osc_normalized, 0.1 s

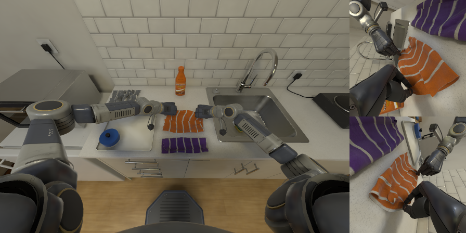R 574 -158 966, 60 -4 -80, 6 100 -1, 0, tips 14 41 124, 16 55 125, 7 45 63, -10 43 56, -22 42 50. L 593 23 968, 60 -3 -80, 5 100 0, 0, tips 14 -39 124, 16 -53 126, 7 -45 63, -10 -43 56, -22 -42 51. Base. Head 0 52. Camera 110 -1 1540, 62 0 -79, 0 -100 0

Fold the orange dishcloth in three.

[-0.016, 0.006, -0.002, 0.001, -0.027, 0.000, 1.00, 0.000, 0.000, 0.000, 0.000, 0.000, 0.000, 0.000, 0.000, 0.000, 0.000, 0.000, 0.000, 0.000, 0.000, 0.000, -0.011, 0.006, 0.001, 0.000, -0.026, -0.001, 1.00, 0.000, 0.000, 0.000, 0.000, 0.000, 0.000, 0.000, 0.000, 0.000, 0.000, 0.000, 0.000, 0.000, 0.000, 0.000, 0.000, 0.000, 0.000, 0.000, 0.000]
